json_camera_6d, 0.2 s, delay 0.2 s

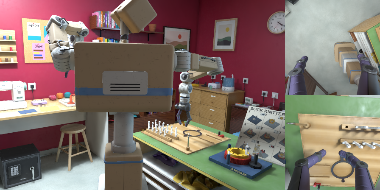R 268 187 1542, -3 98 19, -60 -17 78, 32, tips 0 -25 146, 0 24 146. L -421 -125 1528, -3 98 19, 99 0 12, 126, tips 0 75 146, 0 -74 147. Base. Camera 1380, 2 -98 -19
{"right": {"position": [0.268, 0.187, 1.542], "rotation": [-0.796, 0.091, -0.598, -0.605, -0.167, 0.779], "gripper": 0.032, "thumb": [0.000, -0.025, 0.146], "index": [0.000, 0.024, 0.146]}, "left": {"position": [-0.421, -0.125, 1.528], "rotation": [-0.120, -0.188, 0.975, 0.992, 0.004, 0.123], "gripper": 0.126, "thumb": [0.000, 0.075, 0.146], "index": [0.000, -0.074, 0.147]}, "base": [0.000, 0.000, 0.000]}

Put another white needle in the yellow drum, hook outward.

{"right": {"position": [0.229, 0.199, 1.586], "rotation": [-0.796, 0.093, -0.598, -0.605, -0.172, 0.778], "gripper": 0.032, "thumb": [0.000, -0.025, 0.146], "index": [0.000, 0.025, 0.146]}, "left": {"position": [-0.422, -0.125, 1.528], "rotation": [-0.120, -0.188, 0.975, 0.992, 0.003, 0.123], "gripper": 0.126, "thumb": [0.000, 0.075, 0.146], "index": [0.000, -0.074, 0.147]}, "base": [0.000, 0.000, 0.000]}
